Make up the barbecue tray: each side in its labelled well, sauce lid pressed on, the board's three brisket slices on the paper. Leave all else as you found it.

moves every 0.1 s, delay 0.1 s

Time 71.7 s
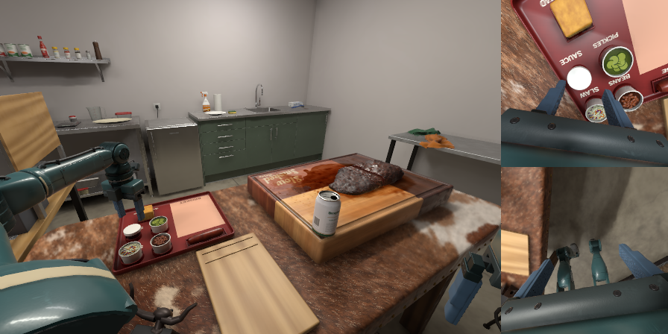C523 R572569282501600500579500439110e615531223 L403601388500600500598500478059e391547313

L555484504500488500500
L557488503499488500500
L558489502499488500500
L558489503500488500496
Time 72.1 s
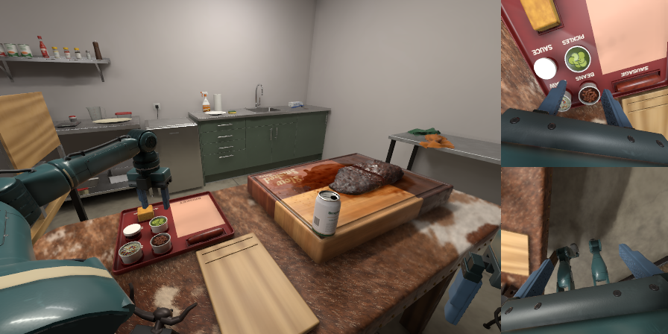C523 R572569282501600500579500439110e615531223 L426594389500600500600500495059e396547319

L557490503500487500500
Re500500500 L558490503500487500500e526497523
L557490503500488500500
L557489503500488500497
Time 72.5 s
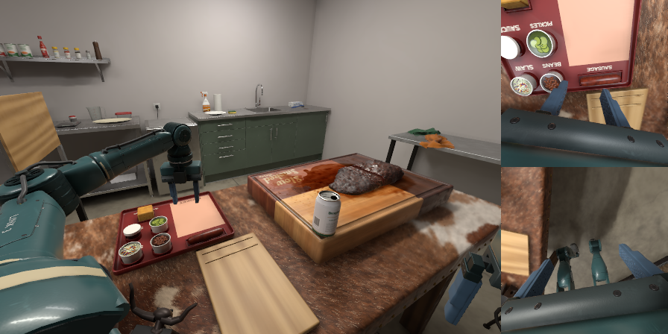C523 R572570282501600500579500439110e615532223 L450589390500600500599500513055e405547328

L557490503500487500500
L557490504500487500500
L557489503500488500500
L555489503500488499500e541492516
